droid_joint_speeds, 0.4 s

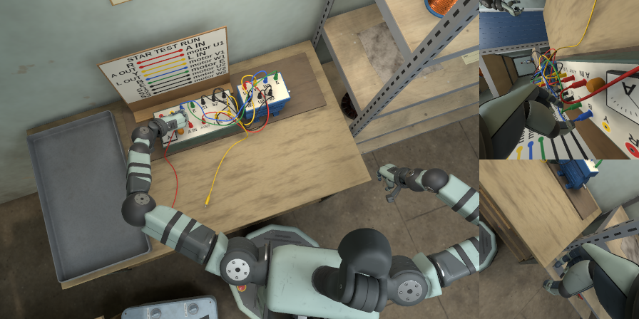R joints 118 65 54 127 58 6 -63, 382 -257 972, -28 -17 -94, 81 49 -33, 17, tips 13 18 104, 13 60 105, 5 36 63, -8 34 56. L joints 115 73 26 72 -9 -38 -153, 549 489 982, 72 12 -68, -17 99 0, 17, tips 13 -18 104, 13 -60 105, 5 -37 63, -8 -34 55. Torso joints 814. Base. Camera 96 211 2268, 24 3 -97, 11 -99 0

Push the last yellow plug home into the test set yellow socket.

[0.00, 0.01, 0.00, 0.01, 0.00, 0.00, 0.00, 0.78, 0.000, 0.000, 0.000, 0.000, 0.000, 0.000, 0.000, 0.000, 0.000, 0.000, 0.000, 0.000, 0.02, 0.01, -0.01, 0.02, 0.01, 0.01, -0.01, 0.78, 0.000, 0.000, 0.000, 0.000, 0.000, 0.000, 0.000, 0.000, 0.000, 0.000, 0.000, 0.000, 0.000, 0.000, 0.000, 0.000]
